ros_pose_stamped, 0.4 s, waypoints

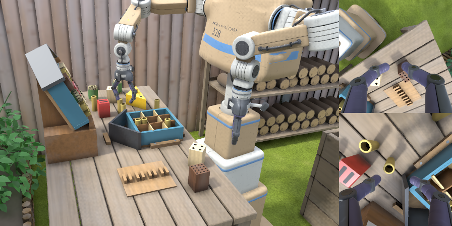R 435 -275 112, -1 1 -100, -58 81 1, 54, tips 0 -36 146, 0 35 147. L 301 334 191, 1 -1 -100, 64 77 0, 22, tips 0 20 146, 0 -19 147. Base. Camera 960 1008 715, -46 -77 -44, -87 50 4
right_pose: {position: {x: 0.4352, y: -0.2746, z: 0.1116}, orientation: {x: 0.306, y: -0.952, z: -0.003, w: 0.002}}
right_gripper: {position: 0.0541}
right_thumb: {thumb_x: 0.0000, thumb_y: -0.0356, thumb_z: 0.1459}
right_index: {index_x: 0.0000, index_y: 0.0351, index_z: 0.1467}
left_pose: {position: {x: 0.3006, y: 0.3337, z: 0.1905}, orientation: {x: 0.342, y: 0.940, z: -0.001, w: 0.004}}
left_gripper: {position: 0.0221}
left_thumb: {thumb_x: 0.0000, thumb_y: 0.0197, thumb_z: 0.1457}
left_index: {index_x: 0.0000, index_y: -0.0190, index_z: 0.1466}
base: {forward: 0.0000, left: 0.0000, turn_left: 0.000}

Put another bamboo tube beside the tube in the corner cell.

right_pose: {position: {x: 0.4332, y: -0.2953, z: 0.0980}, orientation: {x: 0.306, y: -0.952, z: -0.003, w: 0.003}}
right_gripper: {position: 0.0545}
right_thumb: {thumb_x: 0.0000, thumb_y: -0.0365, thumb_z: 0.1459}
right_index: {index_x: 0.0000, index_y: 0.0352, index_z: 0.1466}
left_pose: {position: {x: 0.3007, y: 0.3334, z: 0.1906}, orientation: {x: 0.342, y: 0.940, z: -0.001, w: 0.004}}
left_thumb: {thumb_x: 0.0000, thumb_y: 0.0198, thumb_z: 0.1457}
left_index: {index_x: 0.0000, index_y: -0.0189, index_z: 0.1466}
